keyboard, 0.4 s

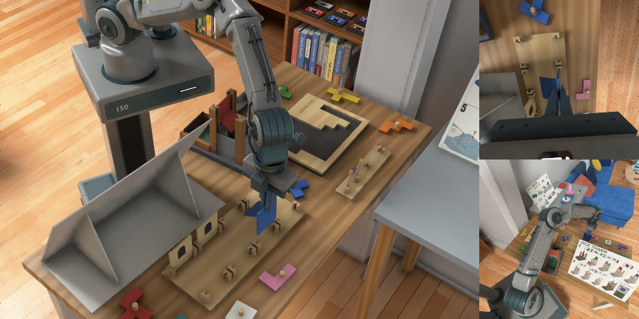R 71 940 804, 0 100 -1, 76 -1 -64, 4. Base. Camera 1079, 1 71 71, 100 -1 0

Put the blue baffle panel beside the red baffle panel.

> d12 r71 w47 k1 q2 j1 x4
